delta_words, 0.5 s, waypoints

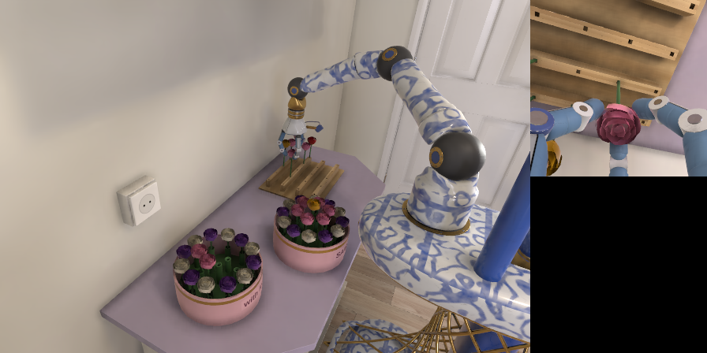R 122 582 1145, -1 100 0, -69 -1 -72, 31, tips 0 -24 146, 20 11 146, -20 12 146. Base. Camera 725, 2 52 86, 100 -3 0

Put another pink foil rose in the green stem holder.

R left 31 up 64 near 63 tipaway 0 close 15t500503499i496498499m504497499
